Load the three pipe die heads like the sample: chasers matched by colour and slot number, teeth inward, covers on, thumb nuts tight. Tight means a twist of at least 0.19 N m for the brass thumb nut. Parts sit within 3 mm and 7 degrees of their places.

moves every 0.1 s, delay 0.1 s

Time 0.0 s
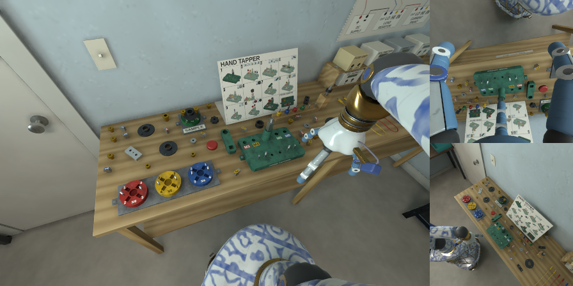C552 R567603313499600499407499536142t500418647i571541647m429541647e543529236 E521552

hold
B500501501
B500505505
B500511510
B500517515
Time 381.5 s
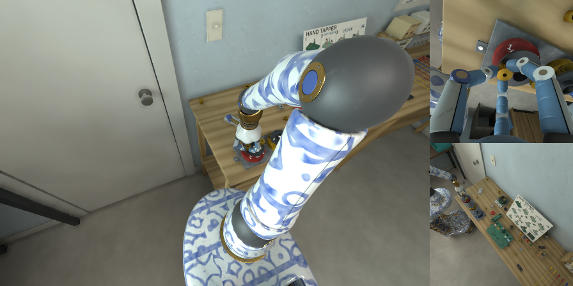C555 R529649346510599502596489527016t500487645i521505645m489509645e534530288 E478555

Rt501524484i459491473m530479473
R500499503500502500500
R500499503500507500500
R500499503501509500500t501524484i458492472m530478473
R500499503501506500500t501524485m529477473
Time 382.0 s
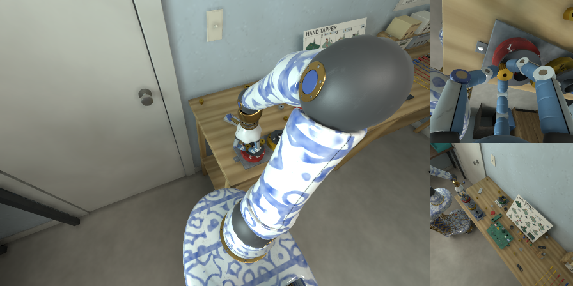C555 R529649346511599502597489524016t500487644i521505646m489510645e534530288 E478555

Rt501524484i457494472m529476472
Rt501524485m530475472
Rt502524485
R501499502500504500500t502524485i458494472m530474471
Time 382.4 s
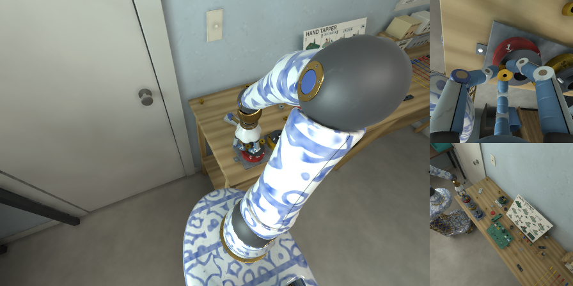C555 R529649347511599502598489519017t500487644i520505645m488510646e533530288 E478555

R501500502500511501500t502524485i458495472
R501500501500514501500t502523485
R502500501500510500500t502523485m531473469
Rt502523485i458497472m531471469
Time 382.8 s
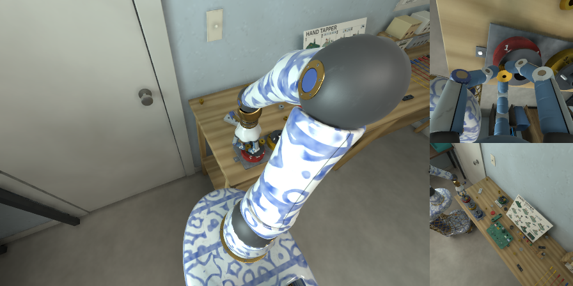C555 R529649347510600501599490508016t500488644i518504645m487512647e534530289 E478555

Rt502523486i458498473
Rt502523486i458499473m531470469
Rt501514492i471494483m523483484
Rt500502499i495500498m504496498
Rt500499500i501500500m499500500
R501500500t500499500i501502500m498500500
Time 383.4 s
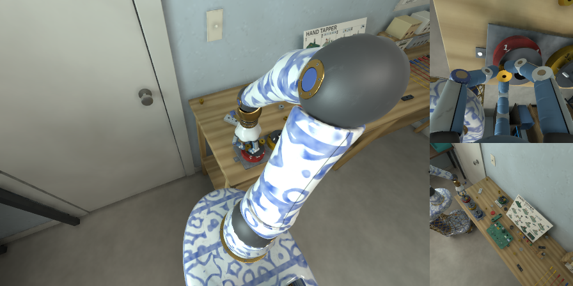C555 R529649347510599500599490505018t500487645i519503645m487513647e534530289 E478555

R501500500t500499500i501502500m498500500
Rt500499500i501503500m498500500
Rt500492500i505507500m493502499
Rt500489501i506508501m493501500
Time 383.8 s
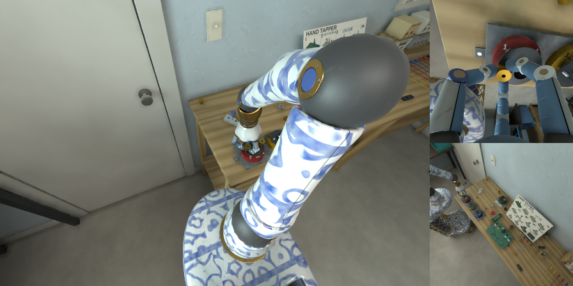C555 R529649347510599500599490504022t500484645i521504645m484513647e534530289 E478555

Rt500490501i504508501
Rt500495501i500504501
Rt500499501i498502501m499499500
hold
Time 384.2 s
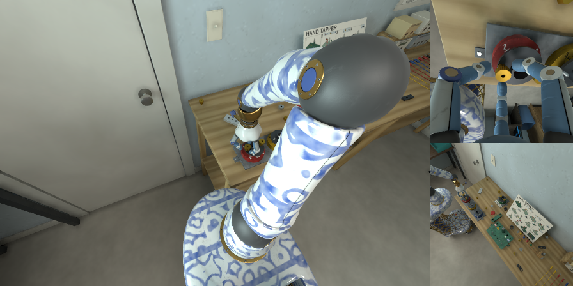C555 R529649347510599500599490504038t500473646i525513646m478514647e534530289 E478555

Ri498500500
Ri499500500
hold
R500495500t500496500i503502500m496502500
R500485501
R497479504500497500500
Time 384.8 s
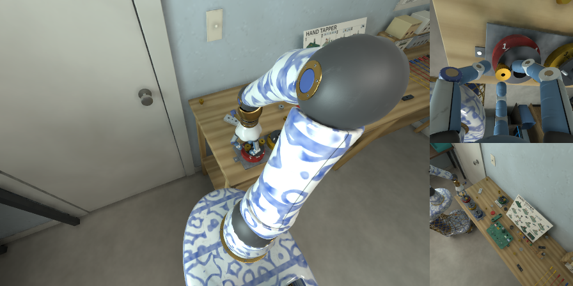C555 R529647347510599500599490504040t500472647i524514647m476514647e533530288 E478555

R492483511500490500500
R486491522500482500500e517505513
R479497536499472500500e534513531
R472499547499463501500e537520545
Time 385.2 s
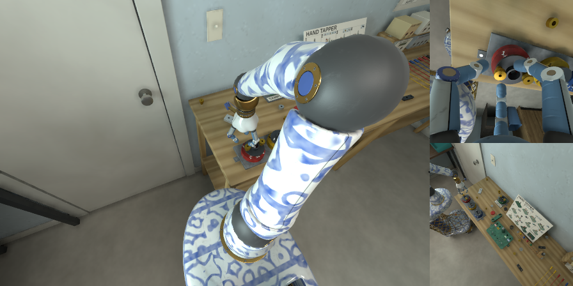C555 R525641354510599502597490523045t500469647i526515647m474515647e532530288 E478555

R467500554499458501500e530526552
R466500556500457500500e522530554
R466500556500456500500e514534554
R465500556500455500500e507537553
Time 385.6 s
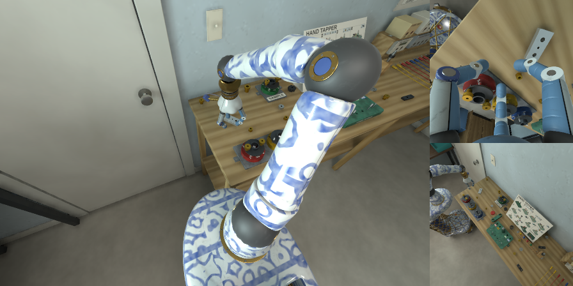C555 R511641377507600505566492575045t500469647i526515647m473515647e545540309 E478555

R466501556500455500500e499539550
R466500556501456500500e490541548
R466500557501456500500e482543545
R466500556501456500500e472545542
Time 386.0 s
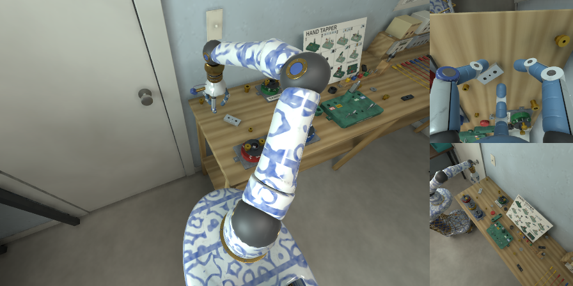C555 R496641400502600507506493600045t500469647i526515647m473515647e545558331 E478555

R467500555501456499500e461546538
R470502550501461499500
R476508539501469499500
R484515527502478500500
